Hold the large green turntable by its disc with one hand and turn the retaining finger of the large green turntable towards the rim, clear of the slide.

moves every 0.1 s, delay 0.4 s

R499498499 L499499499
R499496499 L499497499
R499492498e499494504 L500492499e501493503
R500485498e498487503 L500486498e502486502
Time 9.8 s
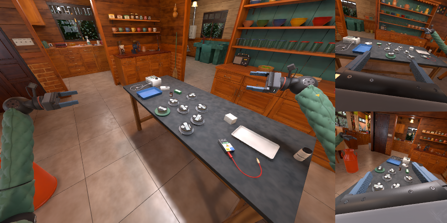C536 R609557405416507553547461579110e667621270 L368575389583507556555505417110e348654267

R500478498e498480503 L499479498e501480502
R499475498e499477505 L499475498e500477504
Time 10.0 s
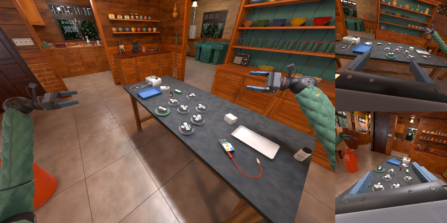C536 R609557405416507553547461579110e668621270 L368575389583507556555505417110e348653267

R499472499e500476506 L499472499e499476505
R499474499e499477505 L499475499e499477504
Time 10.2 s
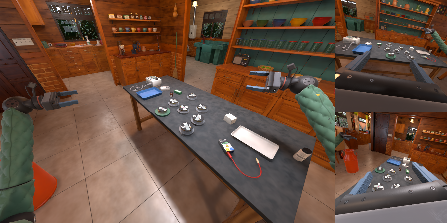C536 R609557405416507553547461579110e667621270 L369575389583507556555505417110e348653267

R499477499e499479504 L499479499e500479503
R499478498e499480504 L499480499e501480503
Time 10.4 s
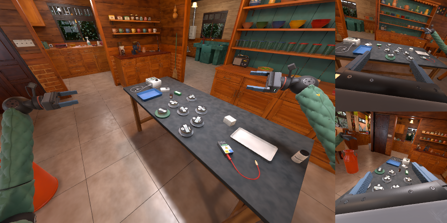C536 R609556405416507553547461579110e668621270 L369574389583507556555505417110e348653267

R499479498e498481504 L499480499e501480503
R499479498e498480504 L499479498e501479502
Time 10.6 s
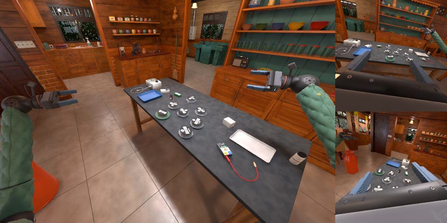C536 R609556405416507553547461579110e668620271 L369573389583507556555505417110e348653268

R499478499e499479505 L499478498e501479503
R500477499e499479505 L499478499e501479503
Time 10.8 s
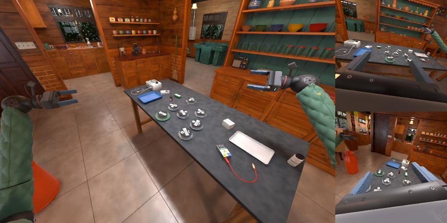C536 R609555405416507553547461579110e668620270 L369573389583507556555505417110e348653268

R500478498e498480505 L500478499e501479503
R499479498e498480504 L500480499e501479502
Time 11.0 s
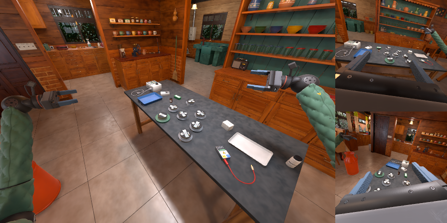C536 R609556405416507553547461579110e668620270 L368574389583507556555505417110e348653267

R499478498e499479504 L499479498e501479503
R499479498e498480504 L498480498e501480503
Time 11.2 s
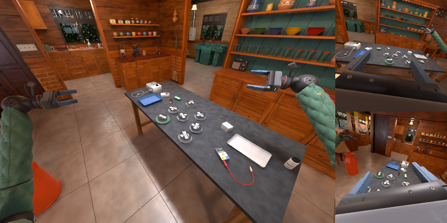C536 R609555405416507553547461579110e668620270 L368573389583507556555505417110e348653268

R499484499e497483503 L499484499e503482501
R499491499e497490503 L499492499e503489501
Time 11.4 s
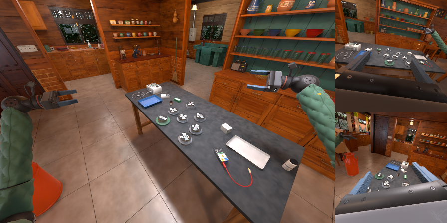C536 R609556405416507553547461579110e668620270 L369573389583507556555505417110e348653267

hold
hold
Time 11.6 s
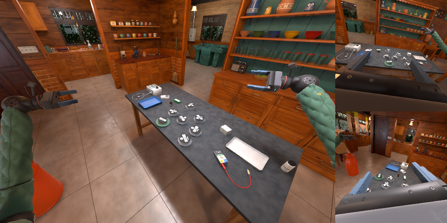C536 R609556405416507553547461579110e668620270 L368574389583507556555505417110e348653267

hold
hold
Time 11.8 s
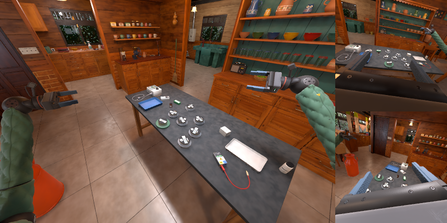C536 R609557405416507553547461579110e668621270 L368575389583507556555505417110e348654267

R498498498 L500498499
R493502500 L505501501499500501500
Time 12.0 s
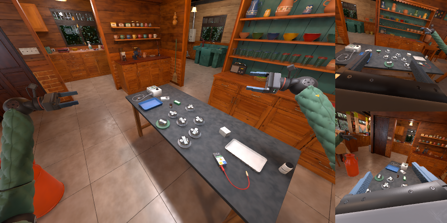C536 R609558405416507553547461579110e667621270 L368575389583507556555505417110e348654267

R486508502498500499500 L511504505498500503500
R476516506497501499500 L521510511496499505500
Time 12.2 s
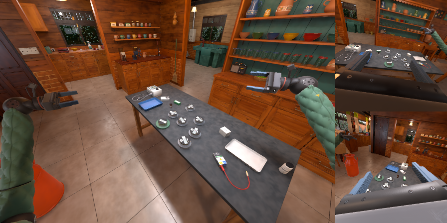C536 R609557405416507553547461579110e668621270 L368575389583507556555505417110e348654266

R466523510496501498500 L530515516495499507500
R460528512495501498500 L535518518494499508500
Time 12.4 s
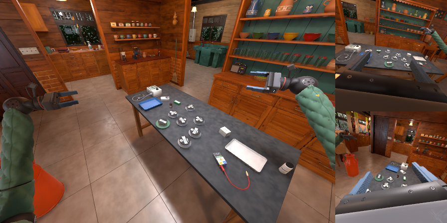C536 R608558405416507553547461579110e667621270 L370576389583508556555505417110e348654267

R459530512494501498500 L537518519493499509500
R460530511494501498500 L536518518493499509500e501492519
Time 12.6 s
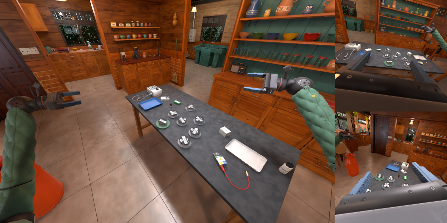C536 R604562407416509553547463580110e667621271 L374578392582513556556504417110e348653268

R458530511495502498500 L537519518493499509500
R459530512495502498500 L538519519493499509500
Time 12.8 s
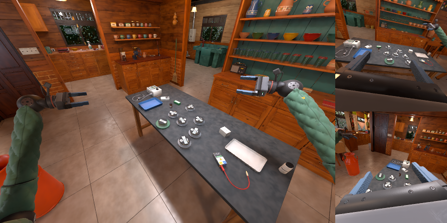C536 R595568410416512554547465581110e666622272 L382582396581520555556504417110e347651269

R460529512495501498500 L536519518493499509500
R459530512494501497500 L536519518493499509500
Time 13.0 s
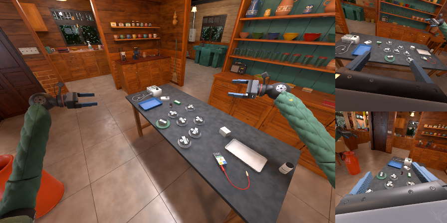C536 R586575412417516553547468582110e665622275 L390586400579528554556503417110e347650272

R459531512494501497500e481512525 L536520519493499509500
R461530511495501498500 L535520518493499509500
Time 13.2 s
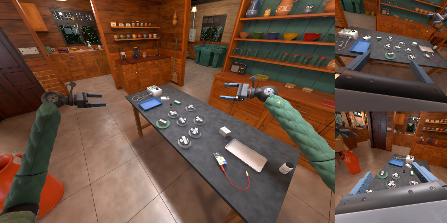C536 R578582415418519554548471583110e663623278 L398591405576537553556503417110e347648276

R460531511495501498500 L535520517493499509500
R460530512495502498500 L535520517494499509500
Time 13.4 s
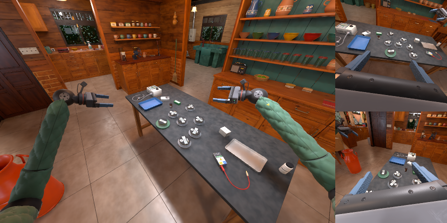C536 R569589418419523553548473584110e661624282 L407595409573544551557502418110e348646281

R461530512494502498500 L534521517494499509500
R460531511494501498500 L535521518493499510500
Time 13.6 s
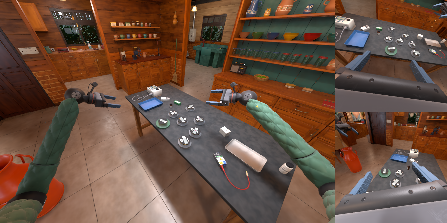C536 R560596421419526553548476585110e657627286 L414600413570552549557501418110e350644286

R460532511495501498500 L535522518493499510500
R461533512495502497500 L534522517493499509500
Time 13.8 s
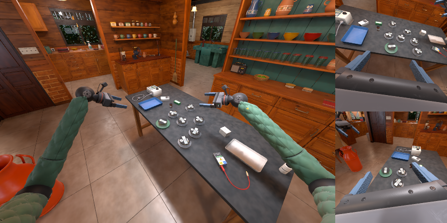C536 R552603424420529553548479585110e653629290 L422605417566559547557501418110e353643292

R461533512494502497500 L534523516493499509478
R463531511495501498500 L532523516494499509500
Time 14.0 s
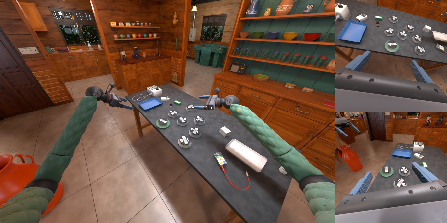C536 R543610427421533552549482586110e648632295 L430610421561566544558501418110e356641298

R462532511495501498500 L533525516494499509462
R463533512495501498500 L532526516493499509500
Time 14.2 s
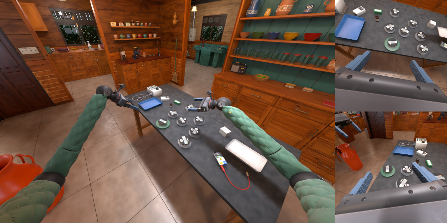C536 R534618430422536551549485586110e642635299 L438615425556572540558501419110e361640304

R463535512494501498500 L531527516493499509477
R464535512494502498500 L529528515494499509500
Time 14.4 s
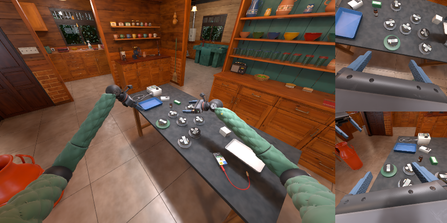C536 R527625432423539550550487586110e637638303 L445621429551578537559501419088e366639310

R464535512495502497500 L528530513494499509477
R466536511495501497500e461513517 L525532512493499509500
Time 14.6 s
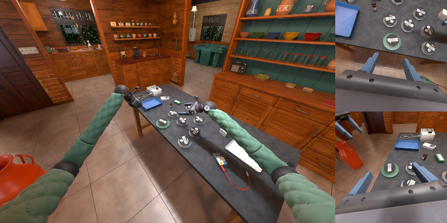C536 R518633435424542549550490586110e630641307 L452627433545583533559500419066e373637316

R470535510495501498500 L521534511493499509477
R475531509496501498500 L515529508495499507500
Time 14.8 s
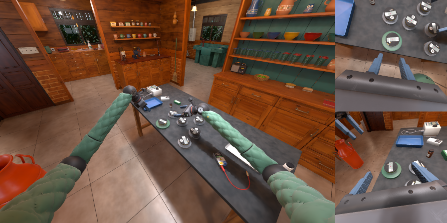C536 R511641438425545548551494586110e623643310 L459634436539587529560500420044e379636320

R481525508497501499500 L510525504496499506500
R488516504498501499500 L504517501498499504500e512496507
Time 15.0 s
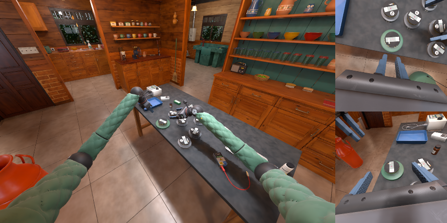C536 R503649441426549547551496586110e616646313 L465641439533591524560500420023e385635324

R492510501498501499500 L502510500499500502500
R497503500 L499503499
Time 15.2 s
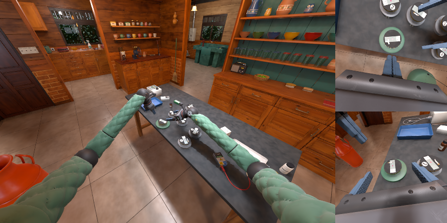C536 R498656443427551545552498586110e610648315 L468648441527594520561500420000e390635327

L500500498500500500500
hold
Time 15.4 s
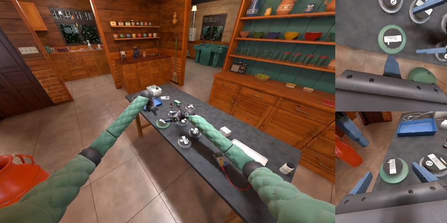C536 R495661444427552545552499585110e607649316 L470653442524595519561500421000e392635327

hold
hold
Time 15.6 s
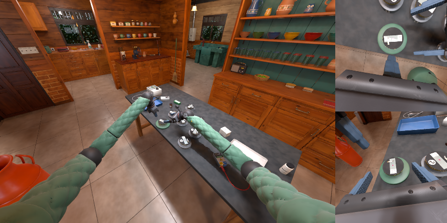C536 R494662444428553545553500585110e606649317 L470654442523596518561500421000e392635328

R500498499
L499497499
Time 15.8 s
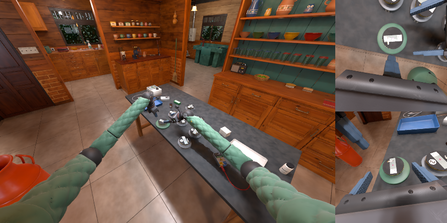C536 R494663445428553545553500585110e606649317 L470654442523596518561500421000e392635328

R500496498 L498496498
hold
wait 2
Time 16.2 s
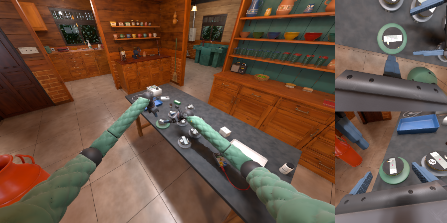C536 R494662445428553545553500585110e606649317 L470654442523596518561500421000e392635328

R497503500 L501501503
R494507502 L503504507
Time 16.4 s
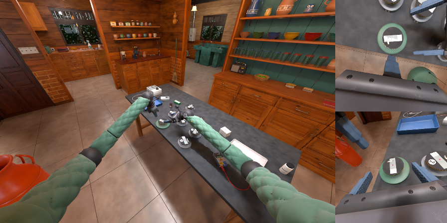C536 R495662444428553545553500585110e606649317 L469654442523596518561500421000e392635328

R490513505 L506509514
R487518508 L507513520
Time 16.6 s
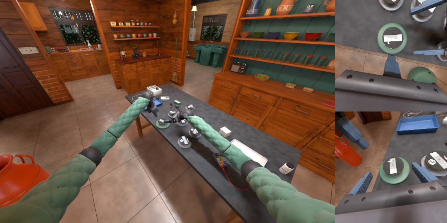C536 R495662444428553545553500585110e606649317 L469654442523596518561500421000e392635328

R485520509 L509516522
R484519509 L509517522
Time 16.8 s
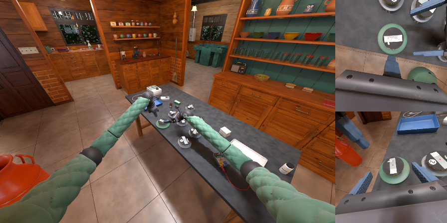C536 R493664445428553545553500585110e605649317 L470655443523596518561500421000e393634329

R484518508 L509517521500500500500
R485515508 L507517519
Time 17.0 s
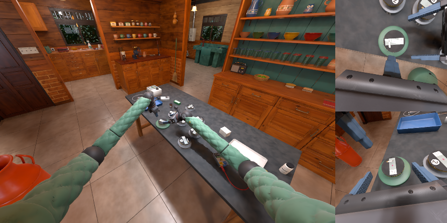C536 R491668447428553545553500585110e602650318 L472658448523596518561500421000e397633331

R487510506 L506516514
R489507505500500500494 L504515510e518492510
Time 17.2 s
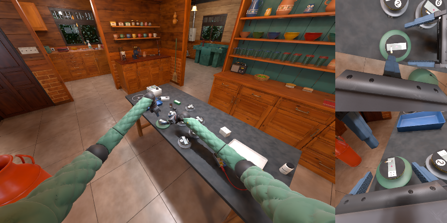C536 R487673449428553544553500585110e598651319 L474662453523596518561500421000e402632333

R493504503 L502512505
R496502502501500500474 L500510502
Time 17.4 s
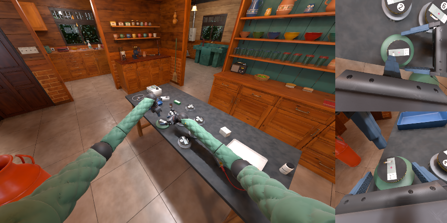C536 R484676451428553545553500585110e594651320 L476666457523596517561499421000e406631335

L500507500
L500503500
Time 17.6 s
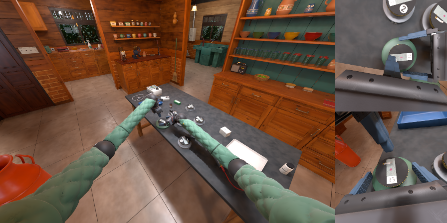C536 R482678452428553544552500585110e591651321 L477670460523596517561499421000e409630336

hold
R499498499500501499493
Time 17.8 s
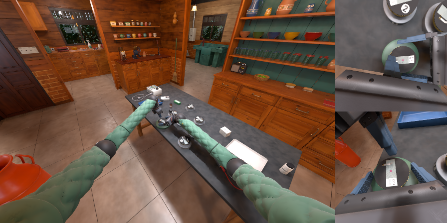C536 R481679453428553544552500585089e590651321 L477673460523596517561499421000e410630336

hold
hold
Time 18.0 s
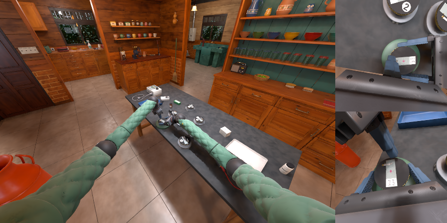C536 R481679453428553545552500585089e590651322 L477674461523596517561500421000e410630336

L499500498
L499502498500500501500
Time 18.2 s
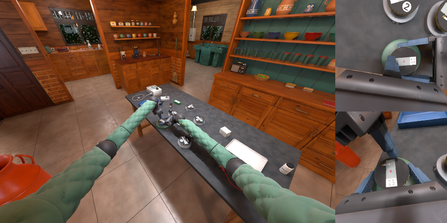C536 R481679453428553545553500585089e590651322 L477674461523596518561500421000e410630336

R498498499 L500503498
L501501497
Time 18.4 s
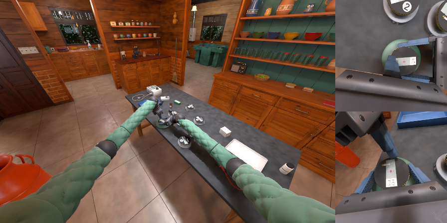C536 R481679453428553545553500585089e590651322 L477674461523596518561500421000e410630336

L502499496
L503498496
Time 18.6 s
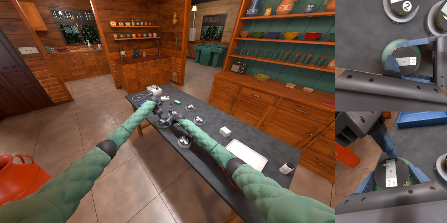C536 R481679453428553545553500585089e590651322 L477675461523596517561500421000e410631336

L505499495
L506499494
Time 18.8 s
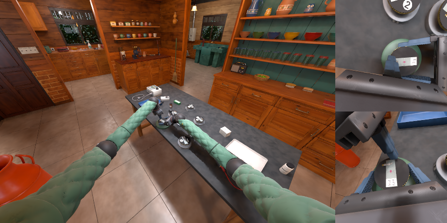C536 R481679453428553545553500585089e590651322 L478676460522596517561500421000e410631336

L506498493
L505498492
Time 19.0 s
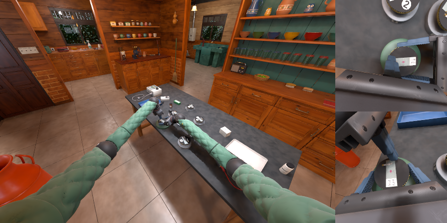C536 R481679453428553545553500585089e590651322 L478676460522596517561500421000e410631336

L504498492
L503498491
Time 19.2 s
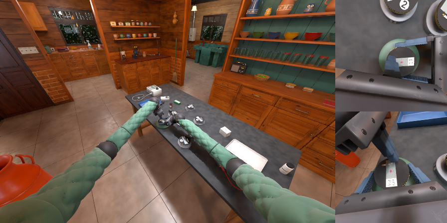C536 R481679453428553545553500585089e590651322 L480676459522596518561500421000e411632335

L502498491
L501499491
